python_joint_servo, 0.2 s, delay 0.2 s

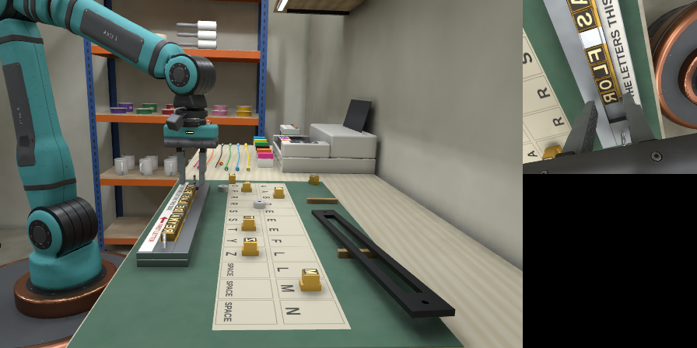R joints 10 -15 129 0 66 -112, 464 -74 60, 0 0 -100, -98 -21 0, 32. Camera 777 -854 263, -19 96 -22, 98 20 3
arm.servo_j([0.180, -0.264, 2.253, -0.002, 1.150, -1.958])
arm.gripper.move(0.032)

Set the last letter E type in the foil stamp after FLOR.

arm.servo_j([-0.018, -0.251, 2.211, -0.002, 1.177, -1.069])
